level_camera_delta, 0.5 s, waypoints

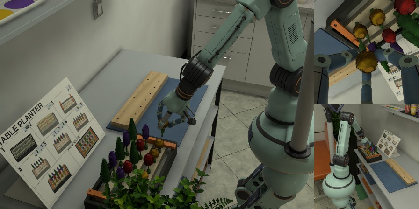R 23 769 953, -41 90 13, -91 -40 -8, 31, tips 0 -25 146, 20 11 146, -20 11 146. Base. Camera 981, 0 59 81, 100 0 0

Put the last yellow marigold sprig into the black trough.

R459511332499505499485t500507497i490495496m509496496 B500500500
